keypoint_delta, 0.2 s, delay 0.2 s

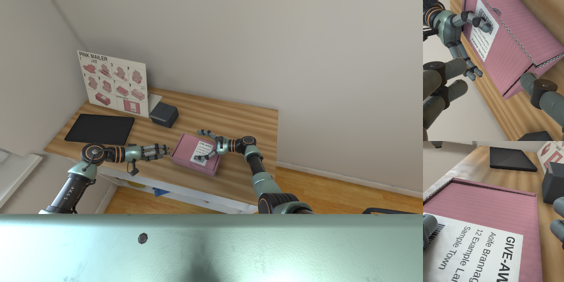R -61 679 374, -97 19 13, 10 -15 98, 109, tips 0 -63 146, 12 63 146, -12 63 147. L -208 612 294, 78 56 29, -58 81 -1, 50, tips 0 34 146, 12 -33 147, -12 -33 147. Base. Head 0 60. Camera 770, 0 86 50, 100 0 0

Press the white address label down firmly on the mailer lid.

R500506498500505499503502508t500499500i500500500m500499500 L500501500502495501497503501t500500500i500500500m500500500 B500500500
